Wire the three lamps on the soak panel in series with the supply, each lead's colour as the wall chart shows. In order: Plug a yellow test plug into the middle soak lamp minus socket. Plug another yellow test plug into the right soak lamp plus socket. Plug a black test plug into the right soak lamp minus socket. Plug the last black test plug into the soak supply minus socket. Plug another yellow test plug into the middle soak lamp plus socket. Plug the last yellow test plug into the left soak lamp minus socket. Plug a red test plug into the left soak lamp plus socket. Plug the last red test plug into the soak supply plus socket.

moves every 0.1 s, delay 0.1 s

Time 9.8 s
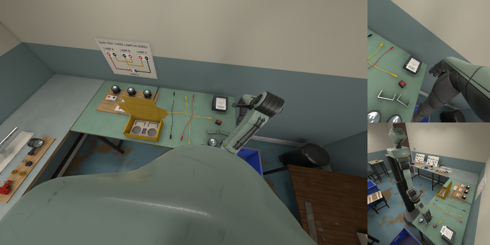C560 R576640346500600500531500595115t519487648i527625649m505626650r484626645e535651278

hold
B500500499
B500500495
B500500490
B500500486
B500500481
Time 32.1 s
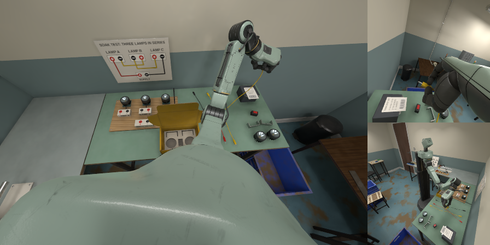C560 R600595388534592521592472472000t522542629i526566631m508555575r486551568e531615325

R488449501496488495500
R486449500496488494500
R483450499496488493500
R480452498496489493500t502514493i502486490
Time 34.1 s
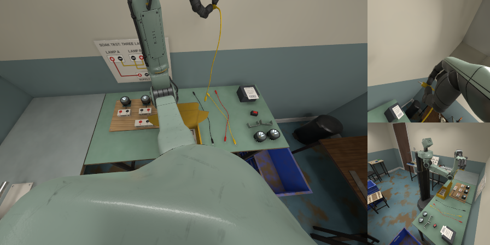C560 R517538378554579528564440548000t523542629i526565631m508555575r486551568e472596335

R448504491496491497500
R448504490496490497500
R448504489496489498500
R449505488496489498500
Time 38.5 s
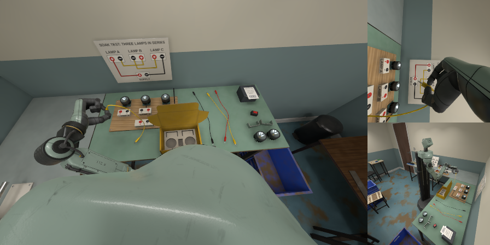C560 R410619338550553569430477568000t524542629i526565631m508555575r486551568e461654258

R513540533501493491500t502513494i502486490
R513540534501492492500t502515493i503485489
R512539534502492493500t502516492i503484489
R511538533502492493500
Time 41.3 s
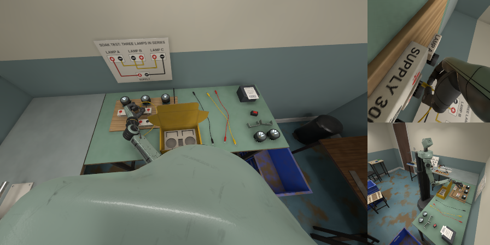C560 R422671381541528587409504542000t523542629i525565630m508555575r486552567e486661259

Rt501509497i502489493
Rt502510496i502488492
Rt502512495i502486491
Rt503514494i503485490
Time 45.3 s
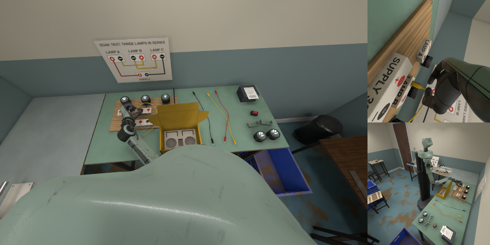C560 R419661374539538584409501542008t522536629i524574631m508554580r487549572e485660259

R498470496492500504500t500498500m500500507r500499506
R499478497495500503500m500499506r500500504
R499489499497500502500t500501500m500499505
hold
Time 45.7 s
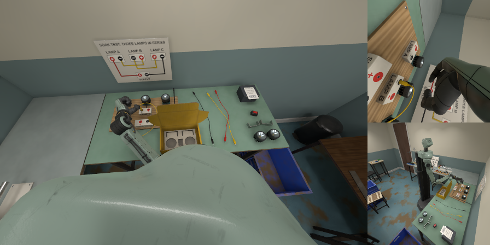C560 R418651372536547580409500541012t522534629i523579631m508553588r487548579e481659263

Rr500500501
R501500500
R501500500500501500500t500498500i499502500
R500500499496503502500t500494500i499505500
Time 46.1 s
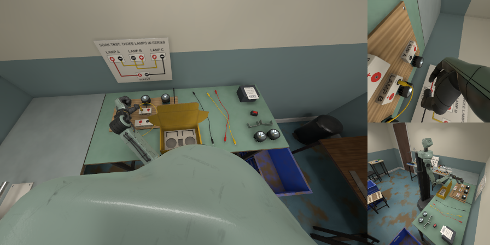C560 R419651372537547580409500542012t522534629i523579631m508553589r487548580e481659263

R498500496491506504500t500491500i499508500
R498501492487509507500t500490502i499509500
R499503488483511510500t500494500
R500506482481513512500
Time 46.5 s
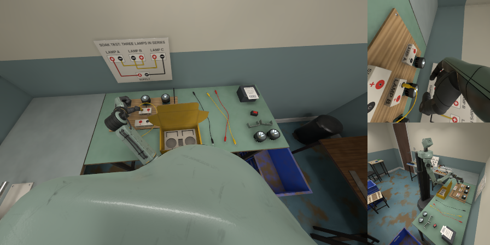C560 R418653368540565564415500553028t522523630i522589631m508553589r487548580e476657267

R502510477481514513500
R502513474482513514500
R504515471483513515500
R505517469483514516500
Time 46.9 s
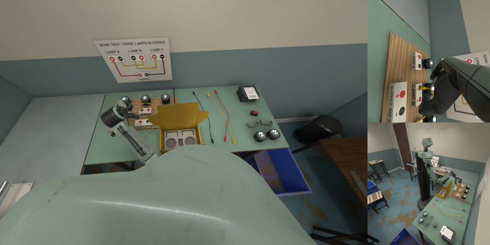C560 R419659355534587536428500569029t522523629i522590631m508553589r487548580e475656268

R506518469484514517500
R507519470485513517500
R507519471486512517500
R507518474488511516500
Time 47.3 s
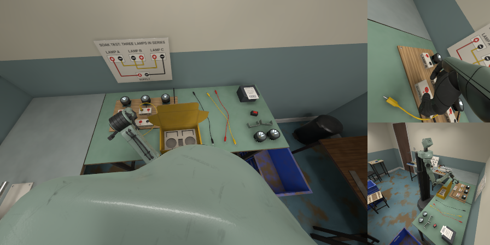C560 R421668341513599509443500582029t522523629i522590631m508553589r487548580e483660262

R507516478491510515500
R506513481492509514500
R506512484493508512500
R505510488495507510500
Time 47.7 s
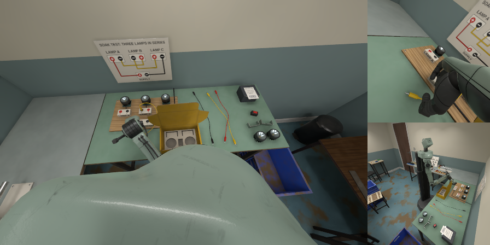C560 R423675331492600496456500590029t522523629i522590631m508553589r487548580e493662253

R503508491496506508500
R502504495497503505500
hold
R500500500500500500500
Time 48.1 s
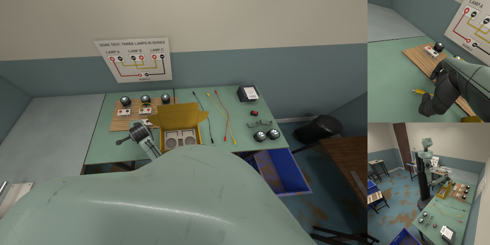C560 R423677329484598493461500592029t522523629i522590631m508553589r487548580e497663249

hold
R500501500500499500500t500501500i500499499
R500504499500496500500t500504500i500495500
R499508499500492500500
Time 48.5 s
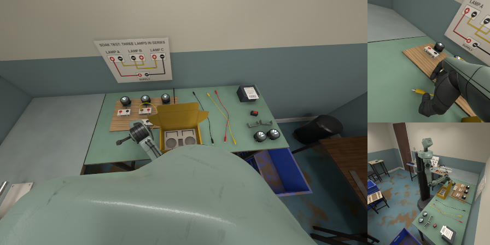C560 R423677328484598492458500591027t522524629i522588630m508553589r487548580e497663249

R498510499500490500500t500505500i501495500
R498511499500489500500i501495500
R498512498500490500500t500503500i501495500
R499512498500492500500t500502500i500495500
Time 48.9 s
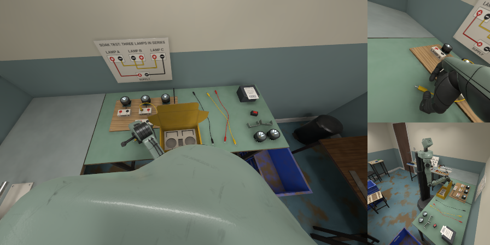C560 R422682328486598490444500583018t522530629i523581631m508553589r487548580e497663248

R500513499500494500500t500502500i500495500
R499513499t500503500i500495500
R499511500500499500500t500503500i501495500
R500509500t500504500i501495500
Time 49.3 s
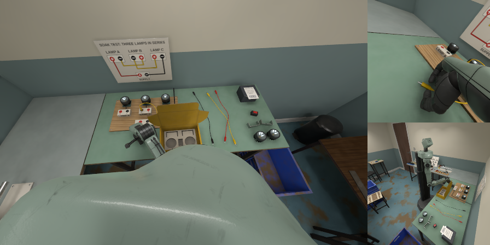C560 R422688327487599489439501579012t522533629i524575631m508553589r487548580e498663247

R500505500t500504500i501495500
R501504499500500500500t500503500i500495500
Rt500503500i500495500
Rt500503501i500496501
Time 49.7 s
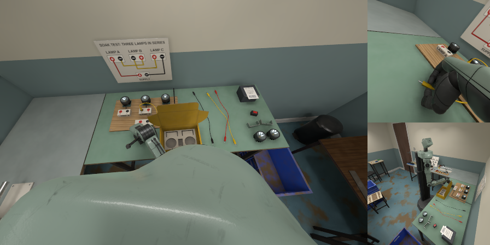C560 R422688328486599490439500579004t522537628i524569630m508553589r487548580e499663247

R500503500t500503501i501496501
Rt500500501i501496501
Rt500502499i500497498m500500499r500500499
Rm500500498r500501497
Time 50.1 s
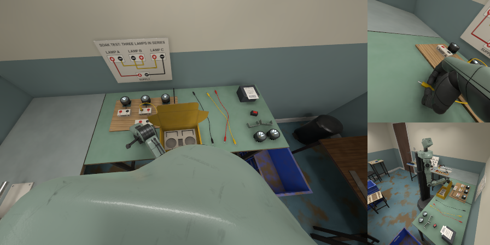C560 R422688328486599490439500579001t523539628i525566631m508553589r487548580e499663247

Rt500505499i500496498m500500497
Rm500500497r500500498
R500500500
R500498500
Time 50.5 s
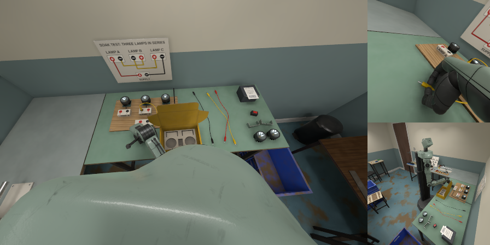C560 R422688327486599489439500579001t522540628i525566631m508553586r487549577e499663247

R500494500
R500489500
R500485500t501505498i501496498m500500499r500500499
R500485500i501495498m500500498r500501498
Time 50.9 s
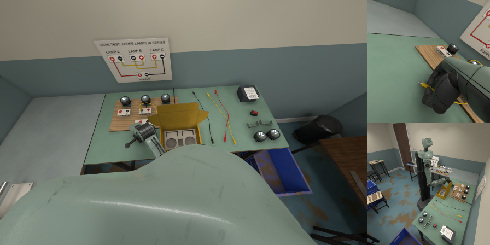C560 R422684327486599489439500579000t522541628i525565631m508553585r487549576e498663248

R500491500t500506498i501494497m500500496r500500497
Rt500506498r500500497
Rt500507497i501493496m500500496r500501497
Rt501508497i502492496m500500496r500501497
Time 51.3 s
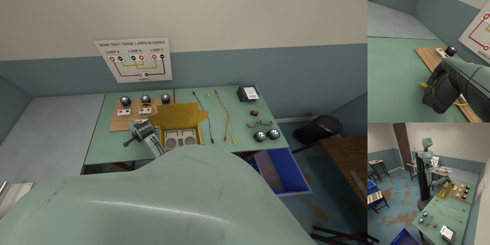C560 R422682327487599489439500579000t522541628i525565631m508553581r486549572e497663249

hold
Rm500501497r500501497
hold
R500499501
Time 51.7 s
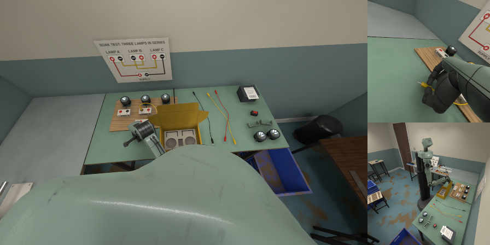C560 R422682327487599489439500579000t523541629i526564631m508554577r486551569e497663249

R500494506503501496500r500501499
R501489512506502490500
R503485520509503485500t501509496i501492495
R507482526511505481500t501510495i501490494
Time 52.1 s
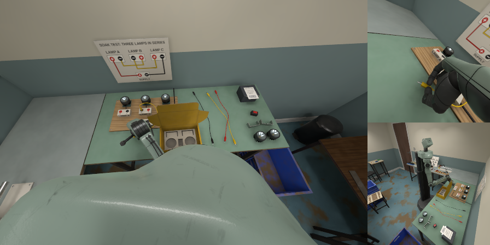C560 R423677333500600498442501581000t523541629i526564631m508554576r486552568e492662254

R512481531511506478500t501512494i501488493
R516481535512506476500t502513493i502487492
R519482537513506476500t502514493
R521484537514505477500i503486491
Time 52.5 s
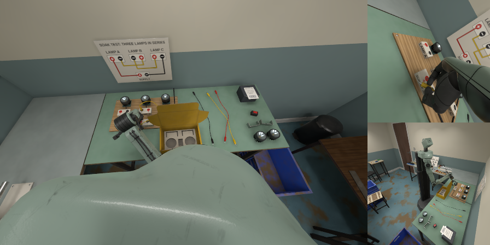C560 R432669349534593514451505587000t523541629i525564631m508554576r486552568e481659264

R522487534515503477500t502515492
R523490532515502477500t502516492i503485490
R524493533515502477500
R524495534515502476500
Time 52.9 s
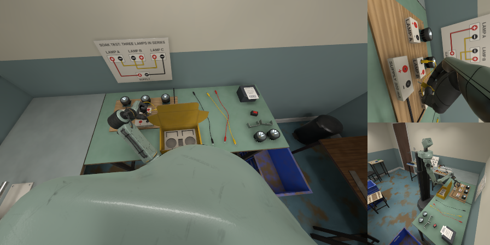C560 R443663365563571530456502590000t523542629i526564631m508554576r486552568e477657268

R524498532514501477500
R525501529512500478500
R524504525510500480500
R522507522508500483500
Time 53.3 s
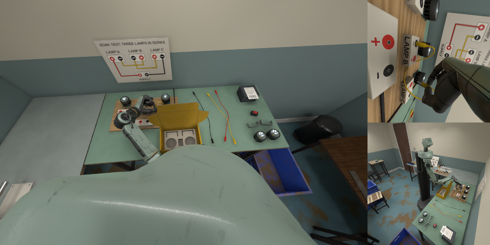C560 R454662378583541538458500591000t523542629i526564631m508554576r486552568e478657269

R518510517506499486500
R513510511505499489500
R507506505503499494500
Rt502514493i502486491m500500499r500500499
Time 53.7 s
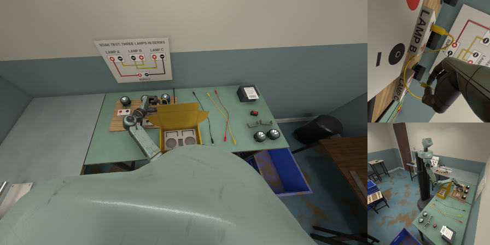C560 R460664383588525541458500591000t523542629i526565631m508554576r486552568e479657269

R501501500t501510495i501490493
Rt501507496i501492495
hold
hold
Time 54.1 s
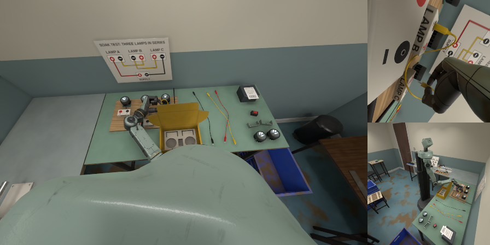C560 R460665384588525541457500590000t523541629i525564631m508554575r486552567e480657268

R500503499
R500506498
R500507498499500501500
R500507499
R500506499
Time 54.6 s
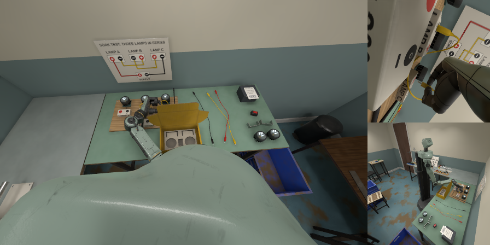C560 R460667383587526541457500590000t523541629i525564631m508554575r486552567e480658268

R500505500
R500505500
R500505500
R500504500
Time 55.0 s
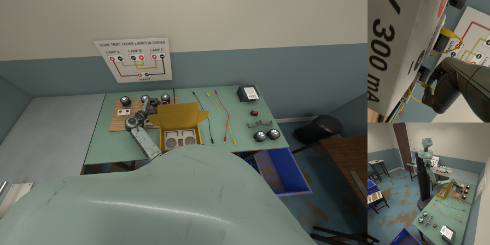C560 R460670383587526541457500590000t523541629i525565631m508554575r486552567e480658268

R499504500
Rt501509496i502491494
Rt501511495i502489493
Rt502513494i503488492
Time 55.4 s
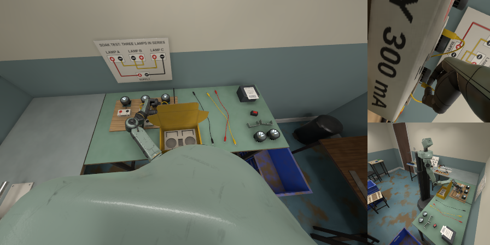C560 R460670383587526541457500590000t522541629i525565631m508554575r486552567e480658268

Rt502514493i503486491
Rt503518491i504483488
R500503501t503520490i504482487
R500505501i504481487
R500506501
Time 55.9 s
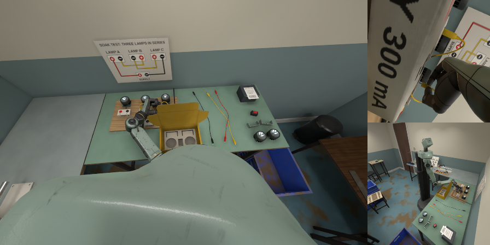C560 R460671383587526541457500590000t523542629i525565632m508554575r486552567e480658268

R500506500
R501506500i504481486
R501508499
R501509499
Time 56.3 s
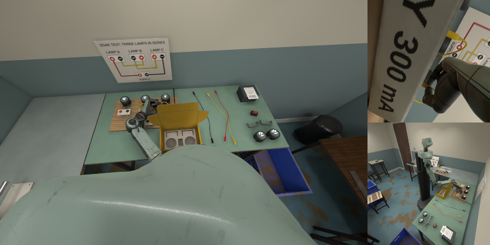C560 R460672383587526541457500590000t522542629i525565632m508554575r486552567e480658268

R502510499
R502511499
R502510500
hold
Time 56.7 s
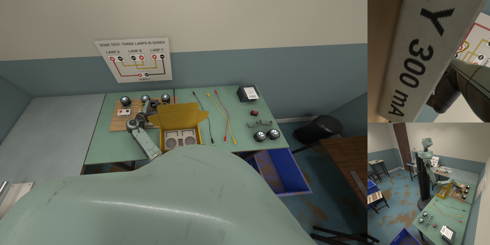C560 R460673383587526541457500590000t521542629i525565632m508554575r486552567e480658268

hold
R501506500
R501504501
hold
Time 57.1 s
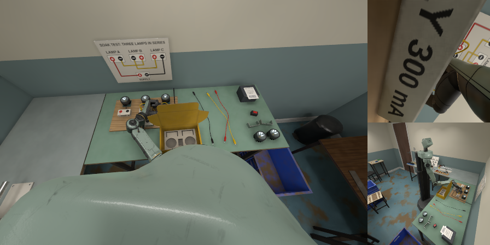C560 R460673383587526541457500590000t521542629i525565632m508554575r486552567e480658268

hold
R500502500t503510496i502490494
R500500500t500499500i500499500
R499499500i500501500
R498499499
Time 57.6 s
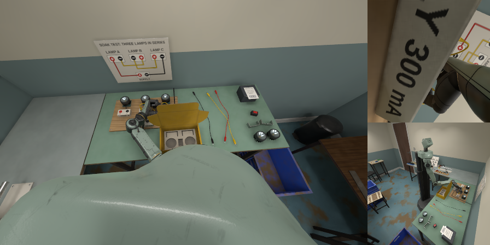C560 R460673383587526541457501590000t521541629i525565632m508554575r486552567e480658268

R494496497t500499500i500501500
R488490494500500501500i500501500
R487479494498500505500t500495499i499505499m500500501r500500501
R490469496496500508500t501492501i499510499m500499506r500498506
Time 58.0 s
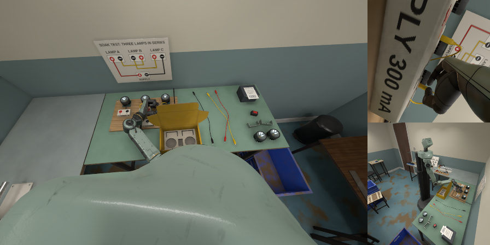C560 R456668381586529541457500590003t521539628i524568632m508554576r486552567e478657268

R493464497495500510500t501492500i499511499m500498509r500497508
R495464497495501510500t500497500i499506499m500498509r500497508
R496470498496501509500m500500507r500499506
R497479499497500506500t500502500m500501505r500500504
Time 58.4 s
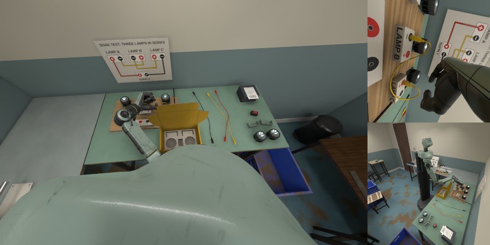C560 R453654380581544538457500590013t521533629i523578630m508552587r487548577e475655272

R499490500
R500497500500501501500r500500501
Rr500500501
hold
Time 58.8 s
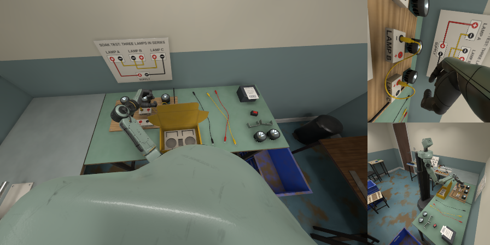C560 R452651379580547537458500591012t522534629i523578630m508552589r487548579e474655273

hold
R501498500
R501493500e500493500
R500488500e500487500
R500484500e500482500
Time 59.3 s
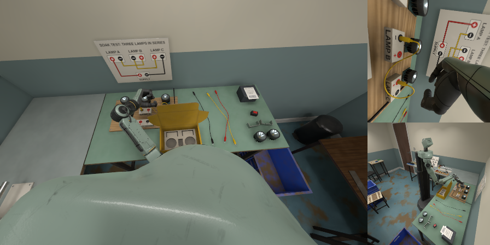C560 R453651379580547537458500591012t522534629i523578630m508552589r487548580e474654273

R500481500e500480500
R500476500e499479501
R500475500e499480501
R500477500e499480501
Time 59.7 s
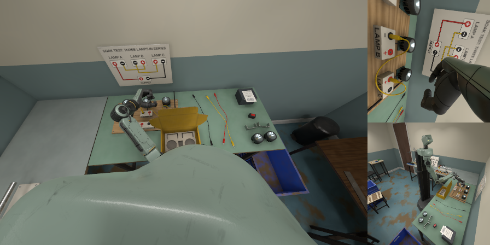C560 R452650379580547537458500591012t522534629i523578630m508552589r487548580e474655273

R500479500e500480500
R500480500e500480500
R500481500e500480500
R500481500e500480500
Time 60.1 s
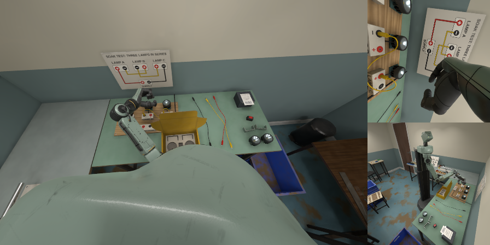C560 R452649379580547537458500591012t522534629i523578630m508552589r487548580e474653274

R500481500e500480500
R500480500e500480500
R500480499e500480500
R501480499e500480500
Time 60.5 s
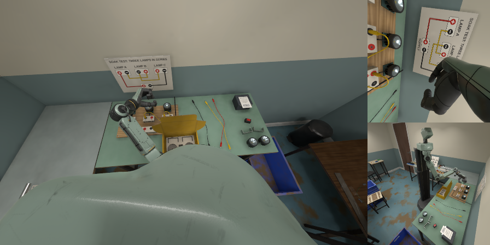C560 R452650379580547537458500591012t522534629i523578630m508552589r487548580e474653274

R501481500e501480500
R500480500e500480500
R500480500e500480501
R500479500e500480501
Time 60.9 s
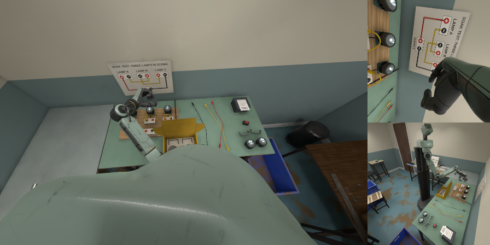C560 R452650379580547537458500591012t522534629i523578630m508552589r487548580e474653274

R500480500e500480500
R500481500e500480500
R500481500e500480500
R500480500e500480500
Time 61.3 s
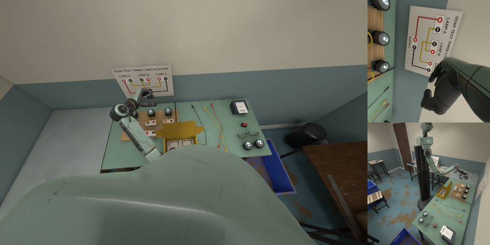C560 R452650379580547537458500591012t522534629i523578630m508552589r487548580e474653274

R500480500e500480500
R500480500e500480500
R500482500e501480499
R501487500e502481498
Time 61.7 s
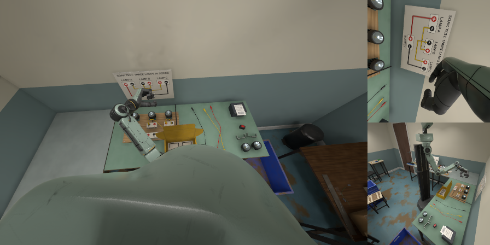C560 R452650379580547537458500591012t522534629i523578630m508552589r487548580e474653273

R501492500e501487499
R500496500
hold
R500499500
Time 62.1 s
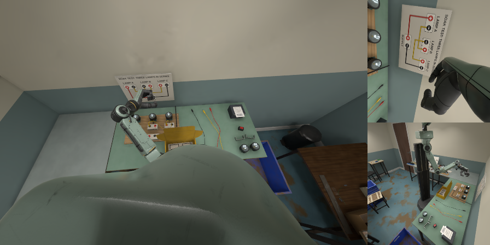C560 R452652379580547537458500591012t522534629i523578630m508552589r487548580e474655273

hold
hold
R508494496497497503500
R517488493494493507500
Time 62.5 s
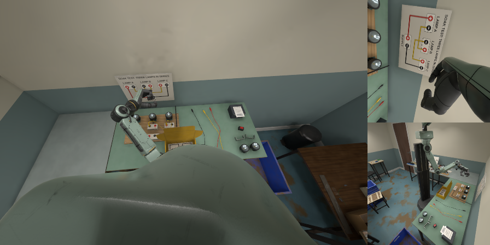C560 R454651379579549538456501590012t522534629i523578630m508552589r487548580e476655273

R525483489491490511500
R531481486489488512500
R533483484489487512500
R533487484489487511500
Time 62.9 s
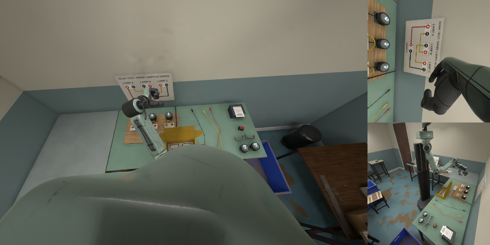C560 R465644373561567542440505580012t522534629i523578630m508552589r487548580e484657272

R533490484489487510500
R533494484490487510500
R533498484491488509500
R532500483492488508500
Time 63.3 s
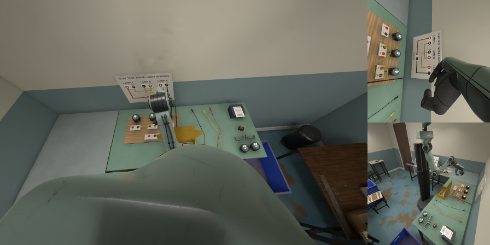C560 R479642366541581543424505565012t522534629i523578630m508552589r487548580e494658273

R532504482493489507500
R533508482494489506500
R534511482496489505500
R536516480498489504500
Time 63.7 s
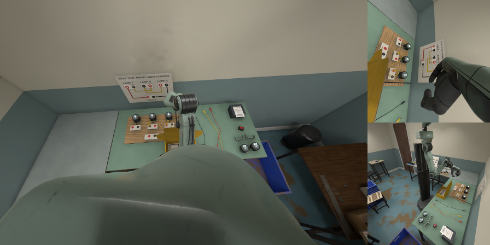C560 R492645358525587543413501549012t522534629i523578630m508552589r487548580e503660269

R538521479499489502500
R538527478499490499500
R536531478500491496500
R534534479500492492500
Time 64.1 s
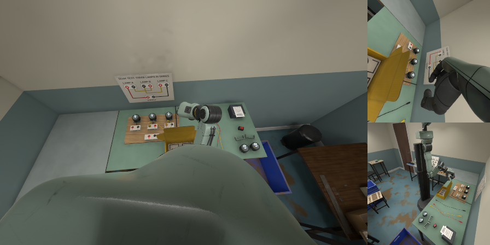C560 R508656348518586547406501534012t522534629i523578630m508552589r487548580e506662256

R533536480499493490500
R532538480497493491500
R530539480497494493500
R528541481496495494500
